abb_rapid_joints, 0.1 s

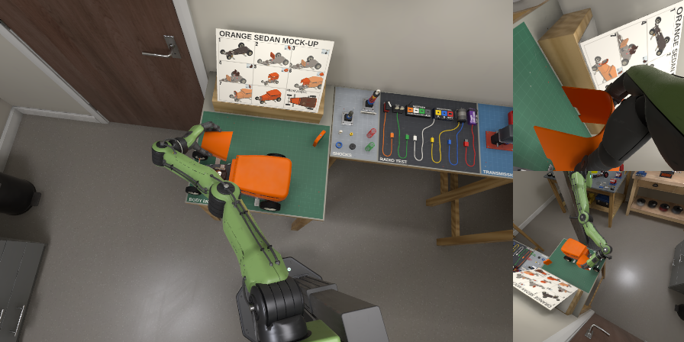R joints 19 58 37 -99 58, 173 -730 1037, -66 20 -73, -40 -91 11, 82, tips 15 -3 125, 21 95 127, 4 94 126, -12 92 122. Torso joints 869. Base. Camera 95 -269 2220, -5 -26 -97, -98 20 0
MoveAbsJ [18.5,58.4,36.9,-99.5,58.0], vmax, fine, tool0;
g_MoveTo 82.4;
Set_thumb [14.6,-2.6,124.8];
Set_index [20.9,95.3,127.3];
Set_middle [4.1,94.3,125.8];
Set_ring [-12.2,91.9,122.4];
Set_torso [868.9];
Set_base [0.0,0.0,0.0];

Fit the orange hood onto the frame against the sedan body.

MoveAbsJ [15.4,55.1,45.7,-107.7,57.4], vmax, fine, tool0;
g_MoveTo 67.0;
Set_thumb [13.2,14.4,125.8];
Set_index [20.7,93.0,127.3];
Set_middle [4.6,83.3,125.7];
Set_ring [-11.7,90.7,122.5];
Set_base [-0.1,0.0,0.0];
